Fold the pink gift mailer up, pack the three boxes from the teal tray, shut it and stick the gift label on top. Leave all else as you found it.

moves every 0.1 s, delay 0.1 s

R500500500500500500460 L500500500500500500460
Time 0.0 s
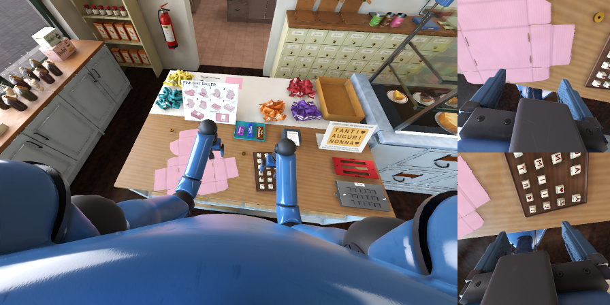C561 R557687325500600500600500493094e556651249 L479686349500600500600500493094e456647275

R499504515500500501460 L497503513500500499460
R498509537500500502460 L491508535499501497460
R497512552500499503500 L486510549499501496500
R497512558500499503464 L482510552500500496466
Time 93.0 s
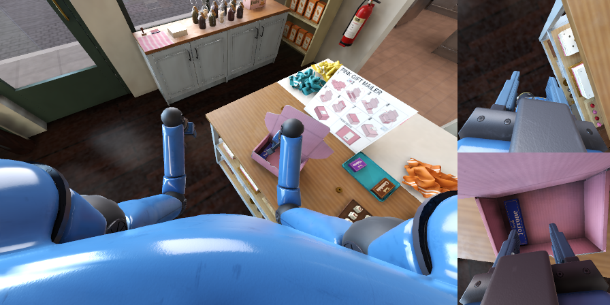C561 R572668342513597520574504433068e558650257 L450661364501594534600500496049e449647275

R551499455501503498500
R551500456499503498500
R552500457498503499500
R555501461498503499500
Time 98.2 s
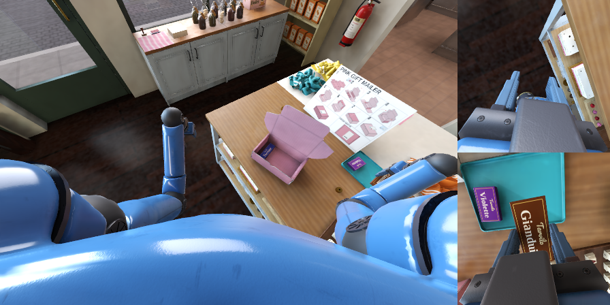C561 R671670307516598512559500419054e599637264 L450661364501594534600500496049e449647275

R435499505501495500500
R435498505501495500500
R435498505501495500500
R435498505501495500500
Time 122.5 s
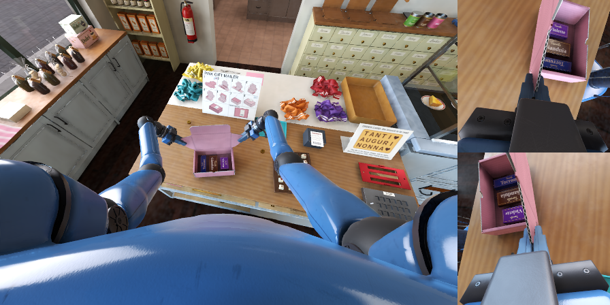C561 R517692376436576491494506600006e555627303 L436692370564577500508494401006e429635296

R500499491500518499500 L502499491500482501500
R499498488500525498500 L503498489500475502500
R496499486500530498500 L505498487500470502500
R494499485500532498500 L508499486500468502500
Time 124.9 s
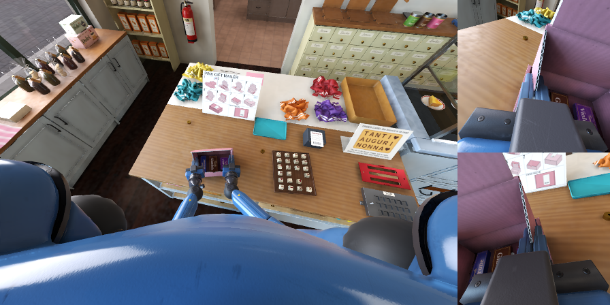C561 R505703353499523597600506499006e553651244 L452703349486523596599494516006e442648226

R501503500502499499500 L499503500503502501520
hold
R500501501500500500500
hold
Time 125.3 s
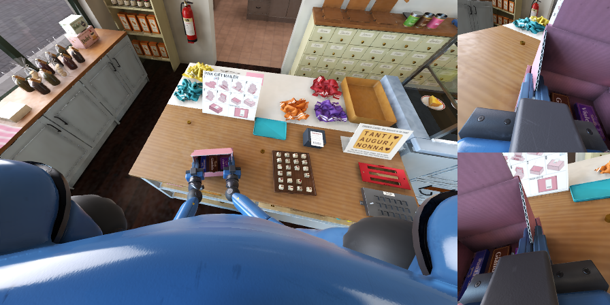C561 R505703353498521598600505501006e553651245 L451703349487520597599494514006e443648227

hold
hold
hold
R500500500
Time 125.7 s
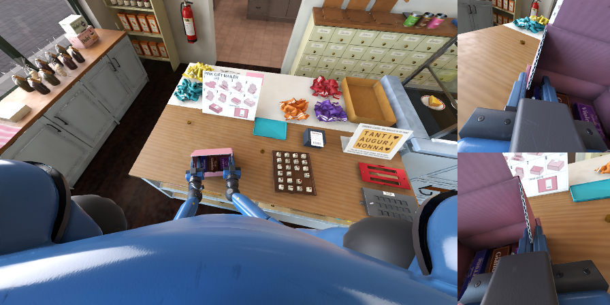C561 R505703353498521598600506501006e553651245 L451704349487521597599494514027e443648227

L500499496
L501497486500501501500
L502495478500501502500
L502494475500501502500
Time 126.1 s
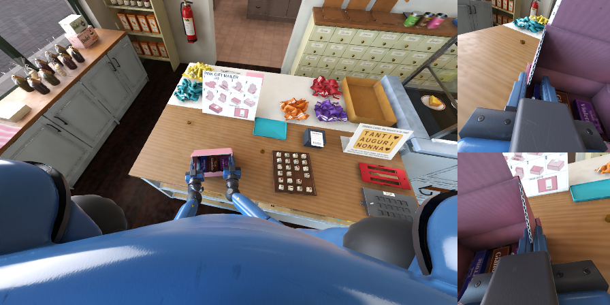C561 R505703353498521598600506501006e553651244 L452702342488521597599496513026e441647222

L505487474501503505534
L512469472503505513500
L518453473504505520500
L518445479505504524500
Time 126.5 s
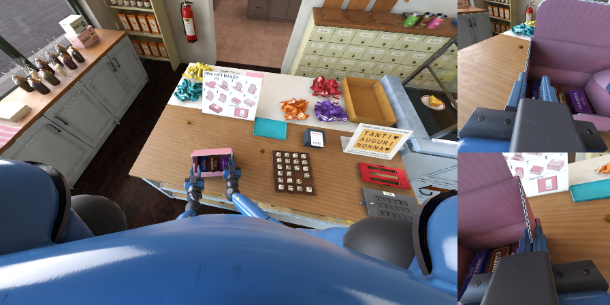C561 R505703353498521598600505501006e553651245 L457690332490516598599514507040e428641213

L513442487504500523500
L506440497501493515500
L500443509496488506500
L496453524490484499500
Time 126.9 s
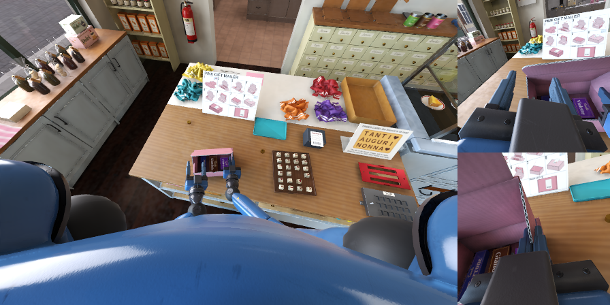C561 R505703353498521598600506501006e553651244 L460664330480513597592536514060e417640217

L496468537486485500500
L501487548481494510500
L505501550478503520500
L508505541478509524500
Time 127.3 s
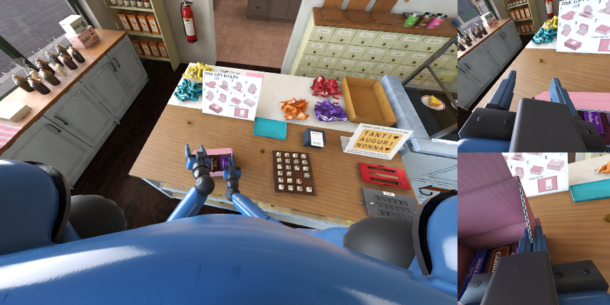C561 R505703353498521598600505501006e553651244 L459657349466534588584553512060e437649231

L510505527479513524500
L513504513478517523500
L515503503477519521500
L515502498478521518500
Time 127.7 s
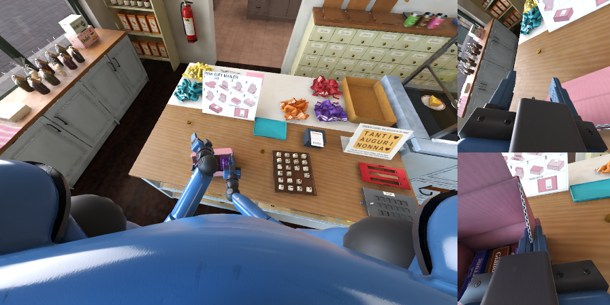C561 R505703353498521598600506501006e553651244 L465659356471552580559576472060e445651242

L515502495478523515500
L515502493478524512500
L514504492478525511500
L512504490478527509500
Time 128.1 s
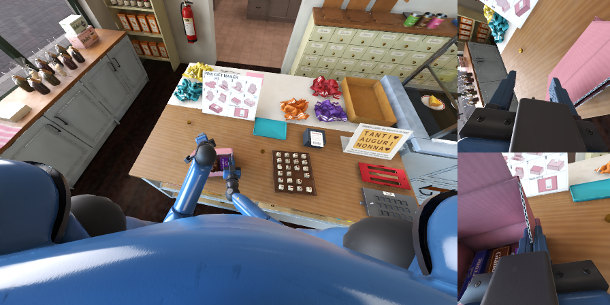C561 R505703353498521598600506501006e553651244 L472660353486573567526568431060e448651249

L509504491482523506500
L505502495491513503500
hold
hold
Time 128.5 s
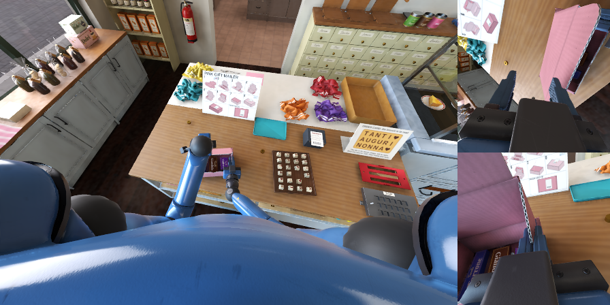C561 R505703353498521598600506501006e553651244 L475661351496583556505556417060e450651253

hold
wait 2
L499501501
hold
hold
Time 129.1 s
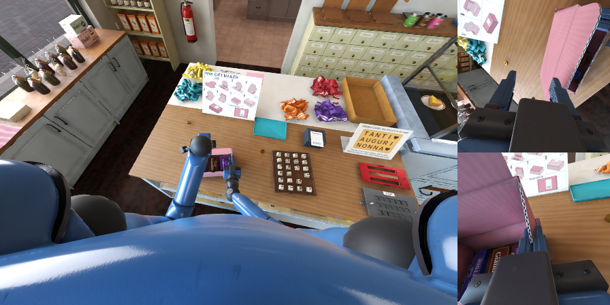C561 R505703353498521598600506501006e553651244 L474661351496583556506556417060e450651253

L500505494
L501510488
L501512487499500500500
L501512488498500500500
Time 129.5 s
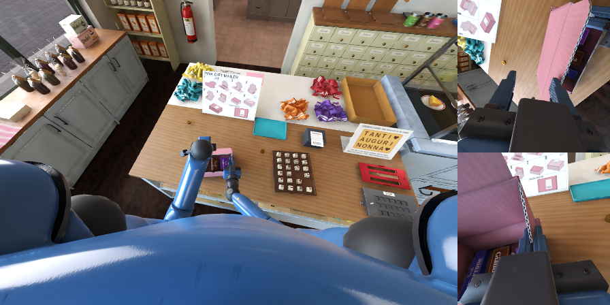C561 R505703353498521598600506501006e553651245 L475665347496583556506556417060e448651249

L501517489497500500500
L501521491497500500500
L500525494496500499500
L500528498496500499500
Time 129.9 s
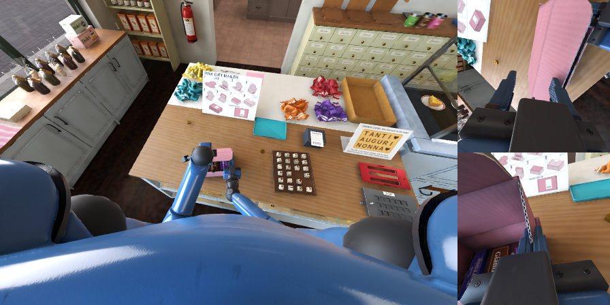C561 R505704353498521598600505501006e553651245 L475674343496586551507551414060e446651245

L500528504496500500500
L499526508496500500500
L499522511497500500500
L499518512498500500500
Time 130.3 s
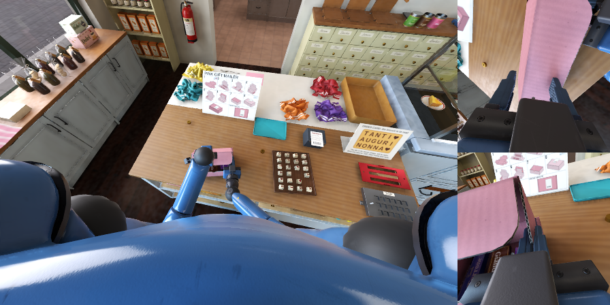C561 R505704353498521598600506501006e553651244 L475684346496589546506546411061e447651247

L499515515498500499500
L499512517498500500500
L499509517498500500500
L499506517
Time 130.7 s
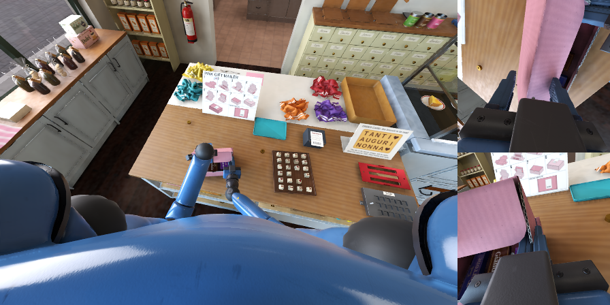C561 R505703353498521598600505500006e553651245 L474689352497591542507542410061e450651253

L499503515
L499500511500500500500
L500499507
L500499505
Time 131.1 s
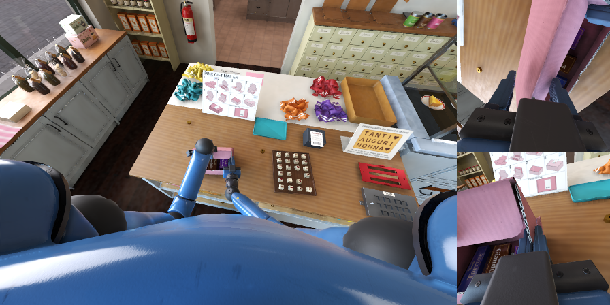C561 R505703353500521598600504499006e552651245 L474690356497591541506541409061e451651257

hold
hold
hold
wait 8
L501499499498499500500
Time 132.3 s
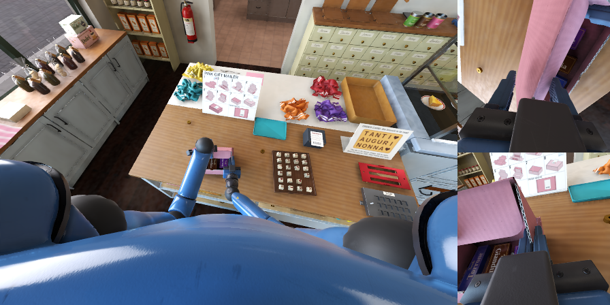C561 R505703353500521598600504499007e552651245 L474690356497591541506541409061e451651257

L501500496495499499500
L501502493490500499500
L501502491486500499489
L501499490486500499500
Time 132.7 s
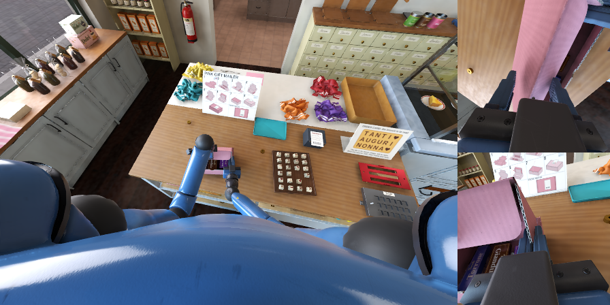C561 R505703353500521598600504499007e552651245 L474690353498596527507528404061e453650262

L501496490487500499485
L501496491489500499500
L501497494491500499500
R500500500 L500499496494500499492
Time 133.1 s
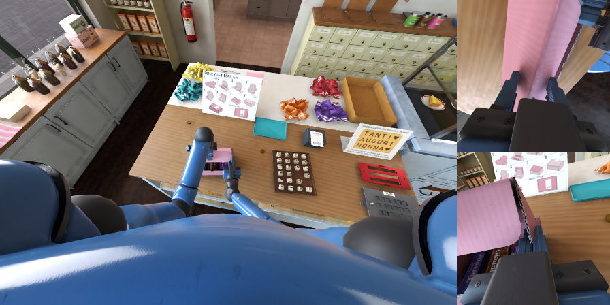C561 R505704353498521598600505501006e553651244 L475689350499599511507511401047e454649268

R500499501500500500520 L500500498
hold
hold
hold
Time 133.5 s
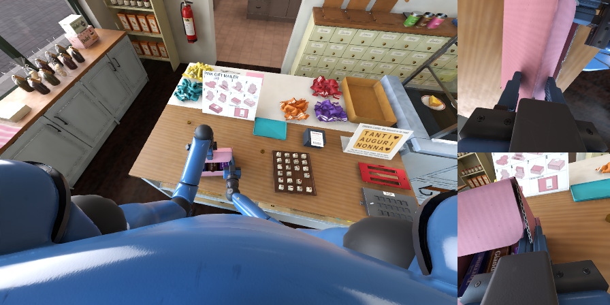C561 R505703353498521598600506501020e553651244 L475689350500600509507509401044e454649269

hold
hold
R500500498
R501498488
R502495478500499499500
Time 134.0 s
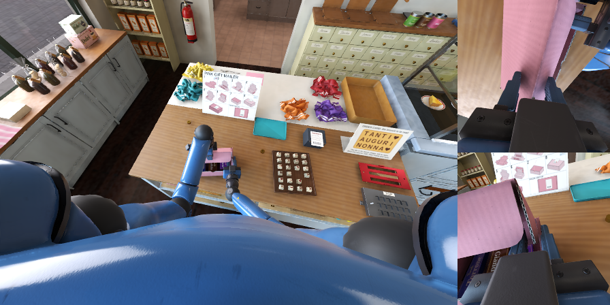C561 R505703352498521598600506501026e554651243 L475689349500600509507509401044e454649269

R502494475
R502494475500499499500 L500500499501499500500
R502495475500498499500 L500502498503499501500
R506493476500500499504 L500505495506500501500
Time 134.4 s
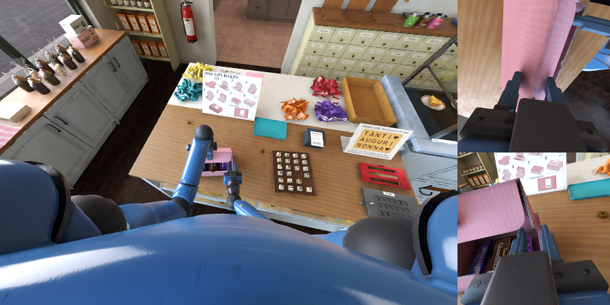C561 R506701341497521598600504502026e562651236 L474689349499599511508511401044e454649268

R524485482498505499500 L500509493509500500500
R524487491498506500500 L500507495507500500500
R510495498 L500503498
hold
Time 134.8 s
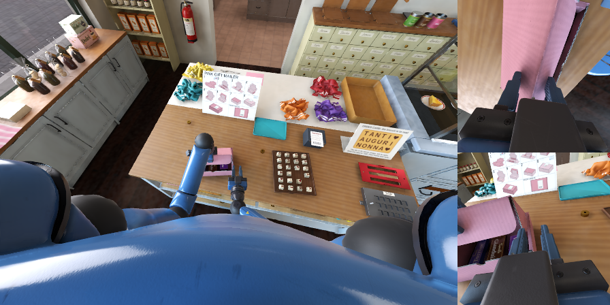C561 R513696335502524597600503497028e568650232 L475691348499598521507521402044e452650261

R500500501
R515491496498503500500 L499503500502500500500
R536479490494508500500 L499506498504500500500
R552475492492512500500 L500511494509499501503
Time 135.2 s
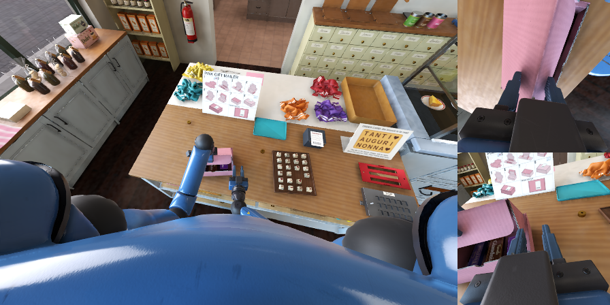C561 R518694333505526596600503494030e573648226 L475692347499597522507523403044e451651258

R559478499492512499500 L500515491515499501500
R560480504492512499500 L500518490518500501500
R560480505492512499500 L500519491518500501500
R561480506493511498500 L500518494517500501497
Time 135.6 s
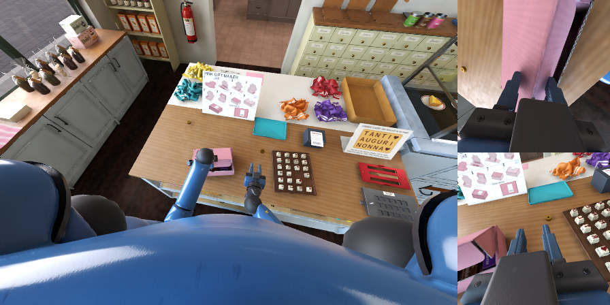C561 R547683333524540589596500474030e572645213 L475699343497588547507547412047e445651242

R561480507494510498500 L500516495515500501500
R561481507495510499500 L500512496511500501500
R561481507496510499500 L501508498507500500510
R562481506497509499500 L500505497499500500500
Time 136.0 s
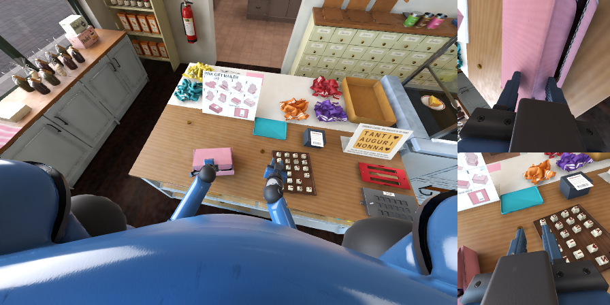C561 R571675336536546581592496462030e558645209 L475704341495580560506561421046e441650235

R562482505497509500500 L500503495490500499524
R562482505498508500500 L500502493485499499500
R563483504498506500500 L501502492483499499500
R563483503499504500500 L501501493484500499500
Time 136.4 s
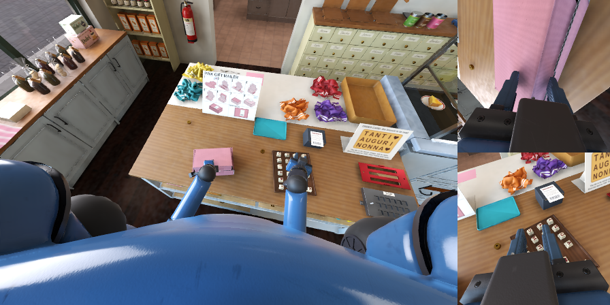C561 R598667337544549575587495452030e548648219 L475706338496588548507548412066e444651239

R562483501500503500500 L501502495486501499500
R562484499501502500500 L501505497491500499500
R562483498502500500500 L501509497495500499500
R561483497502498500500 L501512497
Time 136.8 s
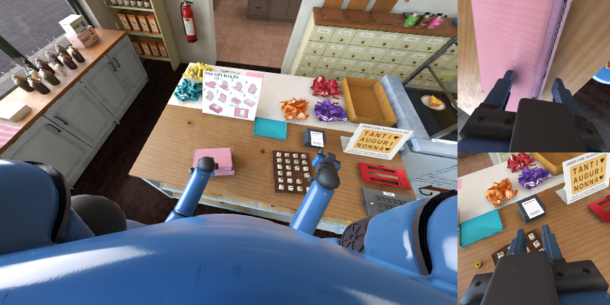C561 R625660338546549574586496449030e551651235 L475707336498595532507532406070e446651244

R560484495503497500500 L500514497499500500500
R560484494505496500500 L500513498
R559483493505495500500 L500511499
R541487494503497500500 L500509499
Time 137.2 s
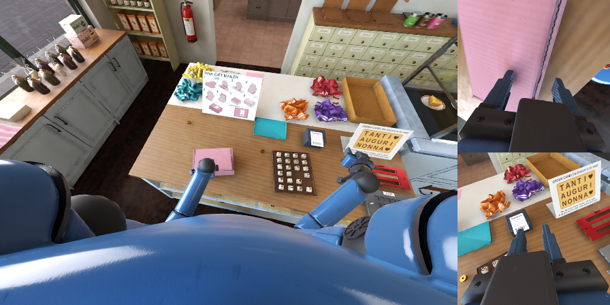C561 R651653335541544580589499455030e566650248 L475712336498595531507531405070e446651244

R516495497501499500500 L500508500
L500505500
R498499500 L499502500499500500477
L500487502500497498500
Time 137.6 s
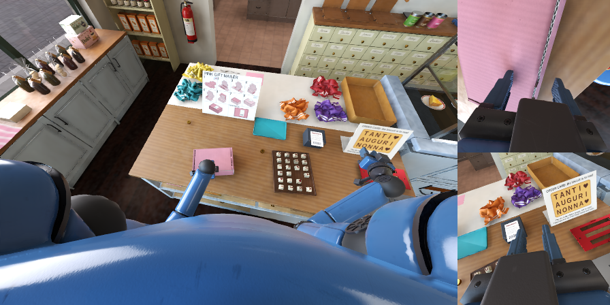C561 R659650334539543582590500457030e569650249 L475715336498595531507531405070e446651244

L501465506501492495500
L503451513502484491500
L504450518503476486500
L505451521504472484500
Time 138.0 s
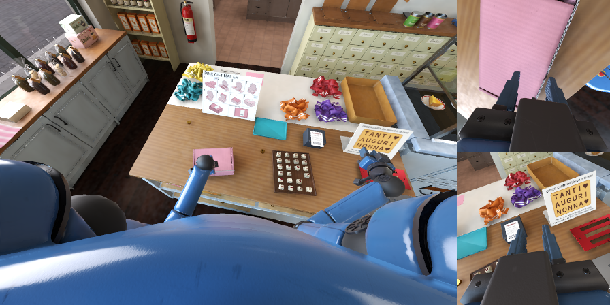C561 R659650334539543581590500457030e569650249 L476699339502594534528532409047e447651246

L504452522505472484500
L504453522505472483500
L504453522504472483500
L504452522504472484500
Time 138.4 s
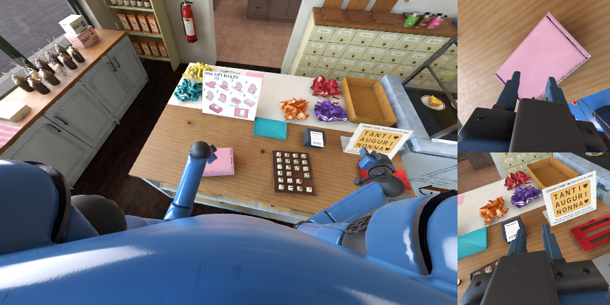C561 R659650334539543581590500457030e569650249 L478678349509590543570525433047e450651253

L504452522505472484500
L503452522505472483500
L503453521505473483500
L502467515503481489500
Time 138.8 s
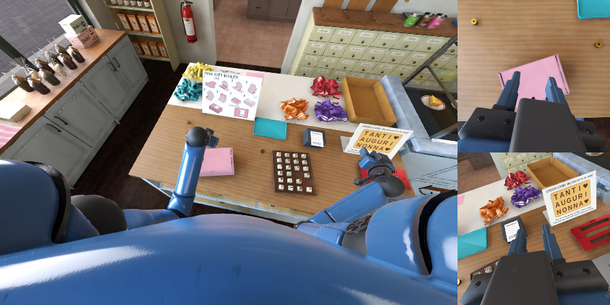C561 R659650334539543581590500456030e569650249 L480654360511583555597504476047e453650264

L501487506501492496500
hold
hold
hold
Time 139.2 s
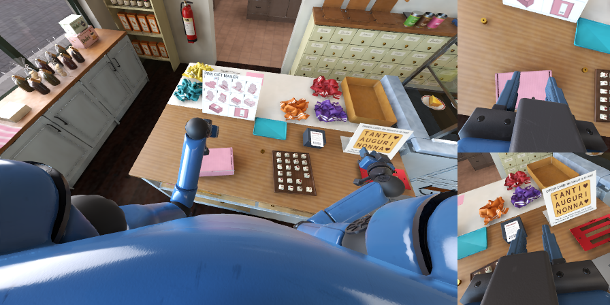C561 R658650334539543581590500456030e569650249 L480650362509582556599500483047e454649267

hold
L500500499
R500501501
hold
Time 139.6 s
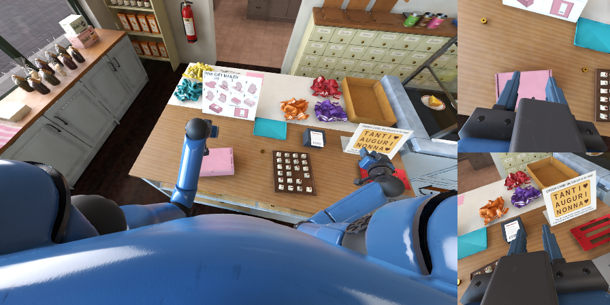C561 R659651334539543581590500456030e569650249 L480650361509582556599500483047e454649267

hold
hold
B498498506
B492492518
B485484534
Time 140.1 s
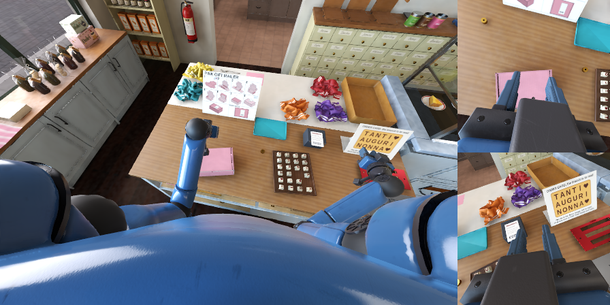C561 R659651334539543581590500457030e570650248 L480651361510582556599500483047e455649266

B480478548
B476474558
B473470564
B473469567
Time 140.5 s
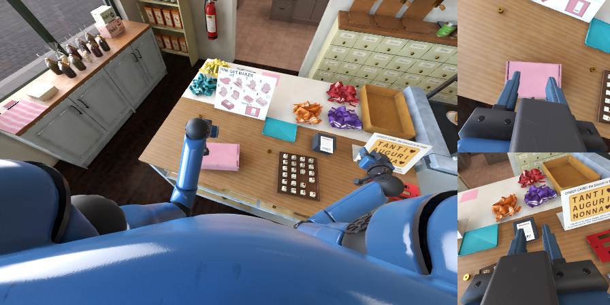C561 R659651334539543581590500456030e570650249 L480650361510582556599500483047e455649264

B475471564
B477474557
B481479547
B486485534
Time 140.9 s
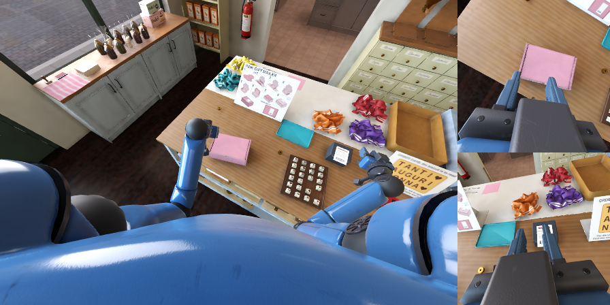C561 R658651335539543581590500456030e569650249 L480650361509582557599500483047e454649267

B493493518
hold
hold
hold
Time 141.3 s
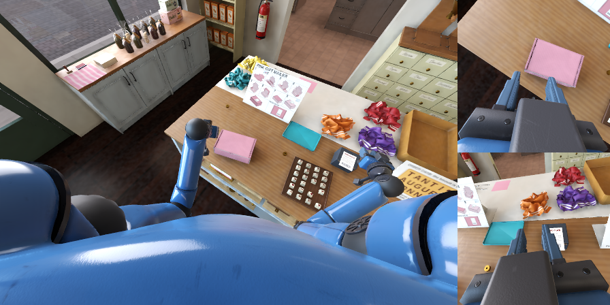C561 R658651335539543581590500456030e569650250 L480650362509582557599500483047e454649267

hold
hold
hold
R500501499 L500501499
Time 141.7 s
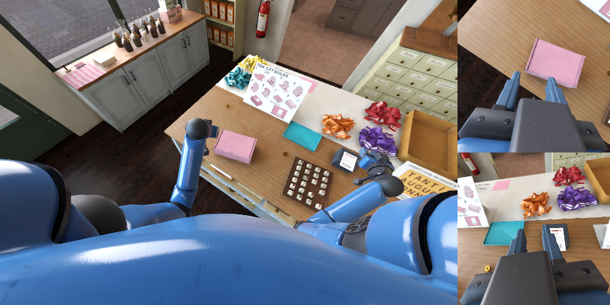C561 R658651334539543581590500456030e569650249 L480650361510582556599500483047e454649267

R499506501e500506500 L499506501e500506500
R499512501e500513500 L499512501e500513501
R500517501e501518500 L500517501e500518501
R501521500e500520500 L501521500e500520499
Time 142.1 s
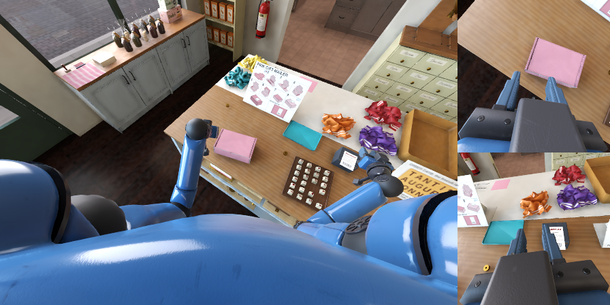C561 R659651334539543581590500457030e569651249 L480651361510582556599500483047e454650266

R500525499e499521499 L501526499e499521496
R500523499e499520499 L500523499e499521498
R500521500e500520500 L499521500e500520499
R500519500e500520500 L499519500e500520500
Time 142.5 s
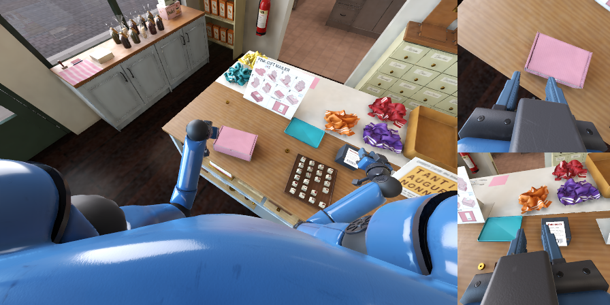C561 R659652335539543581590500456030e569651249 L480652361509582557599500483047e454650266

R499519500e500520500 L500520500e500520500
R500520500e500520500 L500520500e500520500
R500521500e500520500 L500520499e500520500
R500519500e500520500 L500519499e500520500
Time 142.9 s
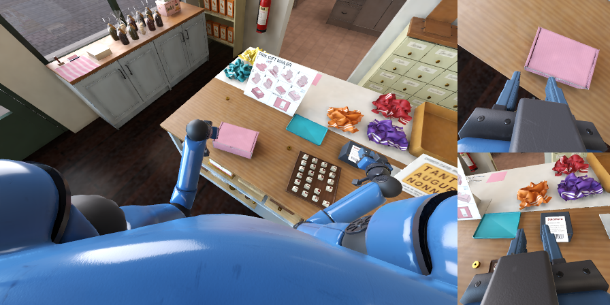C561 R659653334539543581590500456030e569651249 L480652361510582556599500483047e454650265

R500518499e500520500 L500519500e500520501
R500519500e500520500 L500519500e500520501
R500520500e500520500 L500520500e500520500
R500520500e500520500 L500520500e500520500
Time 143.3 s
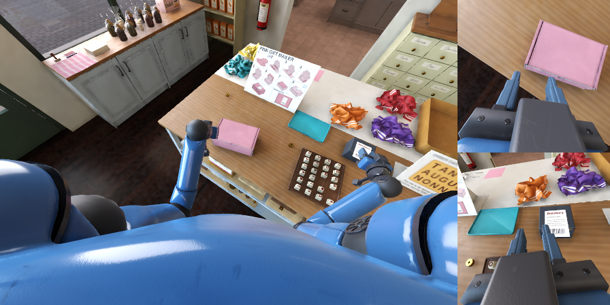C561 R659652335539543581590500456030e569651249 L480652361510582556599500483047e454650266

R500519500e500520500 L500519500e500520500
R500519500e500520500 L500519500e500520500
R500519500e500520500 L500519500e500520501
R500516500e501520500 L500516500e501520502
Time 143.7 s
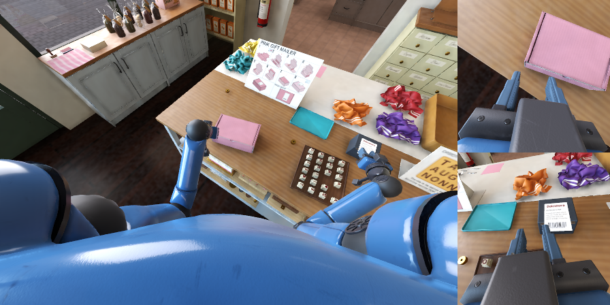C561 R659652335539543581590500456030e569651249 L480652361510582557599500483047e454650266

R500510500e501516501 L500510500e501516504
hold
hold
R499500499
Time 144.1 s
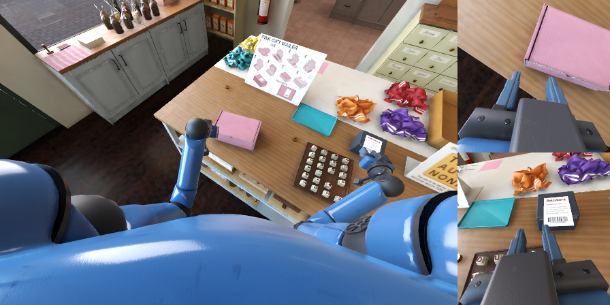C561 R659650334539543581590500456030e569650249 L480650361510582556599500483047e454649267

hold
R500500500
R501500500501500501500 L500500501500502501500
R505501501506501512500 L504500509498513506500
